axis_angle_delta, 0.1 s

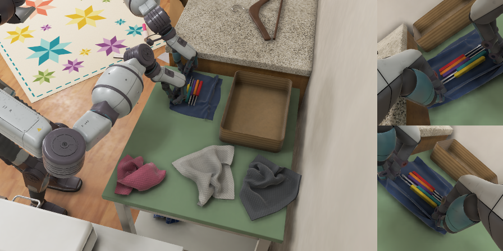R 701 146 32, 0 1 -100, 98 20 0, 0, tips 19 53 152, 33 60 154, 6 61 153. L 703 308 32, 0 -1 -100, -100 4 0, 0, tips 17 -51 154, 29 -62 155, 5 -64 155. Camera 1004 -855 1079, -16 63 -76, 97 23 -1

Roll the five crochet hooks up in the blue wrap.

right position: -0.2 0.0 -0.3; rotation: -0.72 0.55 0.44 0.1; gripper: 0.0; thumb: 0.5 2.3 -1.0; index: -0.4 -1.7 -0.7; middle: 0.0 -0.6 -0.3
left position: -0.2 0.1 -0.3; thumb: 0.8 -2.9 -1.2; index: 0.0 1.9 -0.8; middle: 0.1 0.9 -0.5
